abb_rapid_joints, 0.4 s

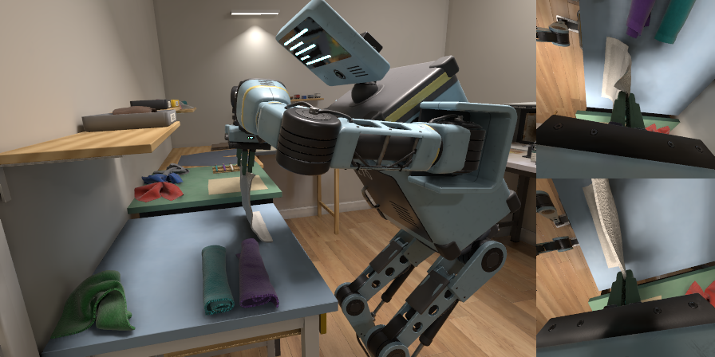R joints 140 49 -88 117 -79 94 -21, 469 -205 960, 11 3 -99, 99 -1 11, 3. L joints 130 13 -76 99 93 -90 -4, 471 -46 968, 11 -25 -96, 99 0 11, 4. Torso joints 311. Base. Camera 571 801 1162, -18 -95 -25, -98 20 -5
T_ROB_R: MoveAbsJ [140.2,49.1,-88.1,116.6,-78.8,93.8,-21.4], vmax, fine, tool0;
T_ROB_R: g_MoveTo 2.8;
T_ROB_L: MoveAbsJ [129.7,13.4,-76.0,99.2,93.2,-89.6,-4.0], vmax, fine, tool0;
T_ROB_L: g_MoveTo 3.9;
Set_torso [310.6];
Set_base [0.0,0.0,0.0];

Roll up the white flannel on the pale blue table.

T_ROB_R: MoveAbsJ [140.0,45.7,-89.9,107.8,-82.8,92.0,-27.2], vmax, fine, tool0;
T_ROB_R: g_MoveTo 0.0;
T_ROB_L: MoveAbsJ [130.3,12.1,-77.5,90.5,90.5,-88.1,-12.1], vmax, fine, tool0;
T_ROB_L: g_MoveTo 0.0;
Set_base [0.0,-0.1,0.0];
